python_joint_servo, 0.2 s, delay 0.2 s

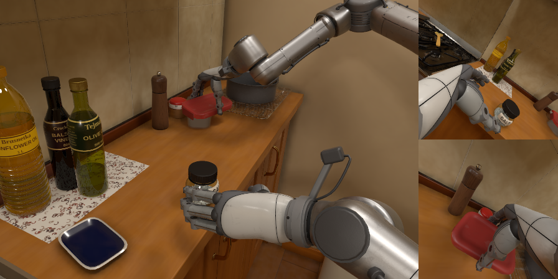R joints 82 107 -111 104 47 -56 101, 520 -755 75, 6 -14 -99, 45 -88 15, 94, tips 10 -4 135, 25 107 136, 7 105 135, -12 106 131. L joints 72 20 -61 80 -138 30 -73, 657 -264 109, -5 -91 -40, -100 5 1, 99, tips 9 7 134, 25 -109 135, 7 -109 135, -12 -110 132. Torso joints 682. Camera 832 134 429, -31 -84 -46, -95 32 5
right.servo_j([1.431, 1.864, -1.930, 1.814, 0.817, -0.969, 1.766])
right.gripper.move(0.094)
right.move_thumb(0.010, -0.004, 0.135)
right.move_index(0.025, 0.107, 0.136)
right.move_middle(0.007, 0.105, 0.135)
right.move_ring(-0.012, 0.106, 0.131)
left.servo_j([1.258, 0.352, -1.059, 1.396, -2.408, 0.522, -1.273])
left.gripper.move(0.099)
left.move_thumb(0.009, 0.007, 0.134)
left.move_index(0.025, -0.109, 0.135)
left.move_middle(0.007, -0.109, 0.135)
left.move_ring(-0.012, -0.110, 0.132)
torso.move(0.682)

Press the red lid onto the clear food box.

right.servo_j([1.472, 1.918, -1.877, 1.735, 1.052, -0.808, 1.367])
right.gripper.move(0.079)
right.move_thumb(0.009, 0.032, 0.136)
right.move_index(0.024, 0.087, 0.139)
right.move_middle(0.007, 0.090, 0.135)
right.move_ring(-0.012, 0.098, 0.132)
left.move_thumb(0.009, 0.006, 0.134)
